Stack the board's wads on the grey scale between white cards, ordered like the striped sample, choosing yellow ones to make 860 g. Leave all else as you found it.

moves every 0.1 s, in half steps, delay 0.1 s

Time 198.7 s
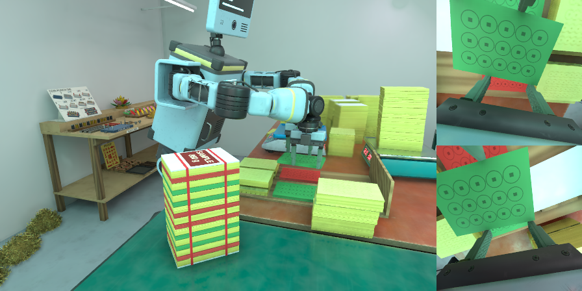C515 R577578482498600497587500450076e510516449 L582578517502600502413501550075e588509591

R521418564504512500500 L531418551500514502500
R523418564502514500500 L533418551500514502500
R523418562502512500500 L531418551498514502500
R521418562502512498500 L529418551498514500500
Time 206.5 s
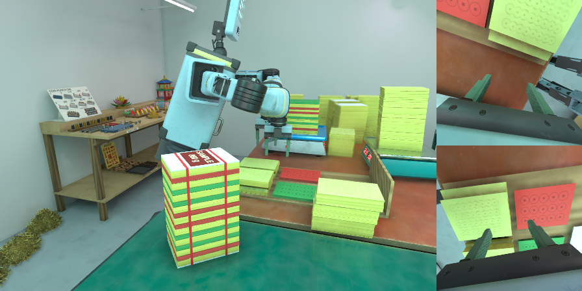C515 R561585527499600498597500476076e523515463 L557585570500600502403500525075e573509642

hold
hold
hold
B497498495
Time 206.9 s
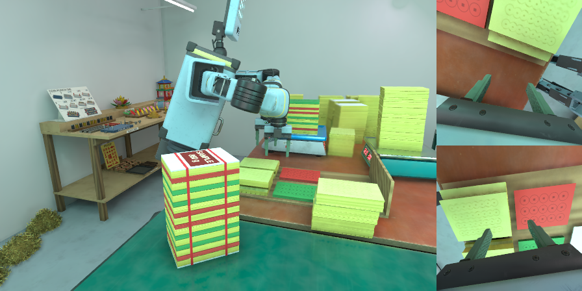C515 R561585527499600498597500476076e523515463 L557585570500600501403500525075e573509642

R500500500 B488493482
B479488468
B477486463
B483490473
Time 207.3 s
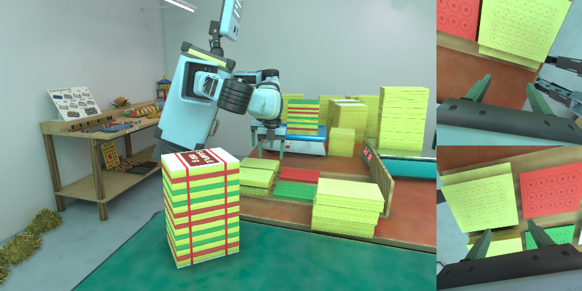C515 R550585519499600498595500469076e511515459 L549585562500600501405500531075e570509634

hold
hold
hold
hold
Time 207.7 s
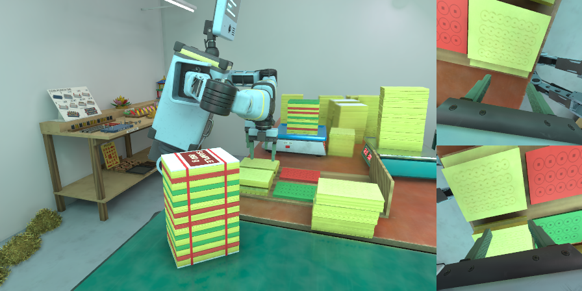C515 R544585515499600498594500467076e499515455 L545585558501600501406500534075e567509627

hold
hold
hold
hold
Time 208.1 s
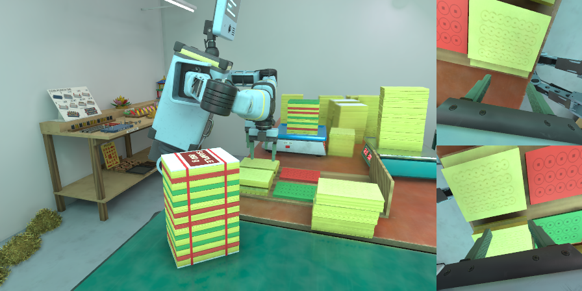C515 R544585515499600498594500466076e500515455 L545585558501600501406500534075e567509628

hold
hold
hold
hold
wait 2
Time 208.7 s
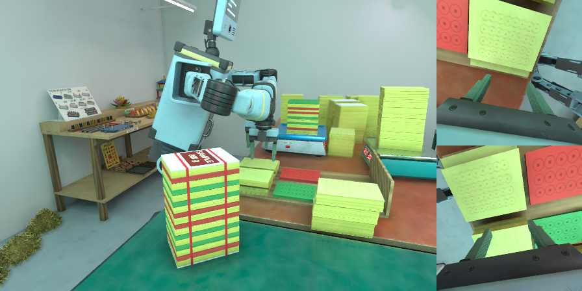C515 R544585515499600498594500466076e500515455 L545585558501600501406500534075e567509628

R498532502 L498532496
R496562506500502500500 L496562494
R496562504 L496564496
R500544502 L498544496
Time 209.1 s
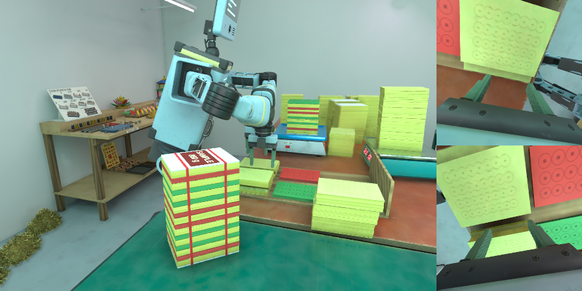C515 R543594515499600498594500466076e501518456 L544594557500600502406500534075e566514626

R502524510 L496524490
R506508520 L492508482
R508500518 L494500482
R506498516 L494498484
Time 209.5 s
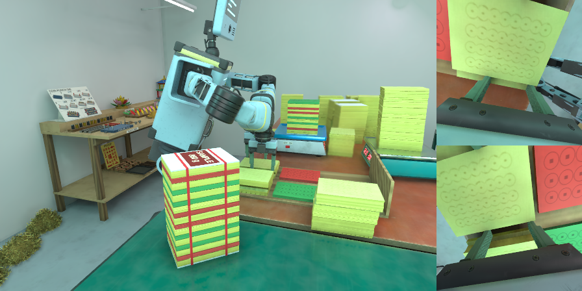C515 R544598517499600497594500466076e504521457 L544599555501600502406500534075e565518623

R506498514
R504496514 L494494488
R506480514 L498480494
R510460518 L506460500496504502500
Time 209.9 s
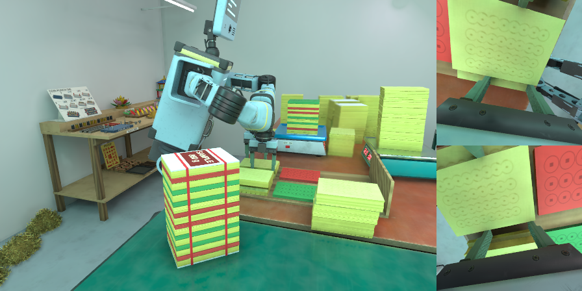C515 R544598518498600497594500466076e506521458 L543598554501600503406500534075e564518622

R523442530502504498500e528478509 L524442516498506502500
R537432545502506498500 L537432533498506502500
R547428553 L547428543
R551428557502504500500 L551428547498506502500
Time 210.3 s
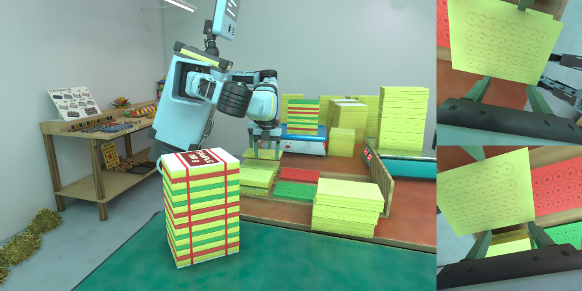C515 R549587523499600497593500464076e512518460 L548587559501600503407500536075e567510629

R551428557502504500500 L553428547498506500500
R551428559502504498500 L553428547
R551428559e563466545 L553428549498504500500
R553428561502504500500e561462549 L555428551498504500500
